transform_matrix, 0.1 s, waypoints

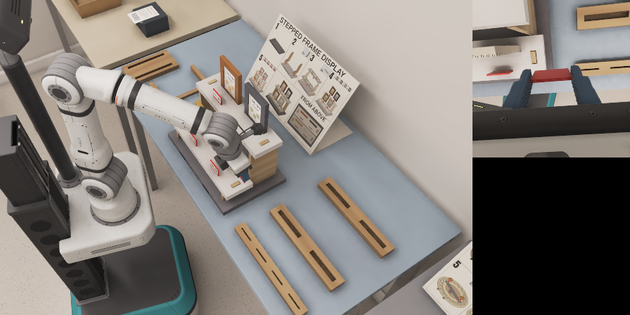R 441 -162 216, 24 11 -96, 28 -96 -4, 49. Base. Camera 234 -872 1252, 16 58 -80, 96 -27 0
matrix: 0.929 0.279 0.243 0.441 0.260 -0.960 0.106 -0.162 0.263 -0.035 -0.964 0.216; gripper: 0.049
base: 0.000 0.000 0.000

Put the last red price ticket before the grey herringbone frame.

matrix: 0.915 0.288 0.283 0.463 0.248 -0.954 0.169 -0.085 0.319 -0.085 -0.944 0.266; gripper: 0.035
